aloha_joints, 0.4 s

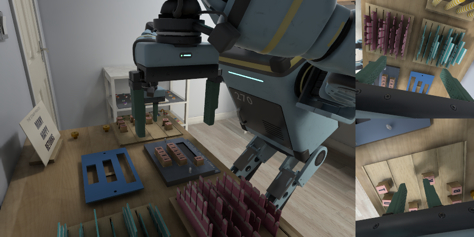R joints 146 39 -117 114 -77 73 -18, 467 -177 60, 0 -1 -100, 100 -6 0, 34. L joints 142 37 -86 69 99 -111 121, 596 293 255, 0 1 -100, 100 -5 0, 110. Torso joints 331. Base. Camera 752 587 398, -44 -82 -38, -89 46 3
[2.471, 0.649, -1.494, 1.211, 1.725, -1.932, 2.118, 1.00, 2.554, 0.675, -2.047, 1.993, -1.347, 1.269, -0.308, 0.31, 0.331, 0.000, 0.000, 0.000]

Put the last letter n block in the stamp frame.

[2.470, 0.649, -1.494, 1.212, 1.725, -1.931, 2.119, 1.00, 2.574, 0.897, -2.096, 1.953, -1.380, 1.325, -0.551, 0.31, 0.332, 0.000, 0.000, 0.000]
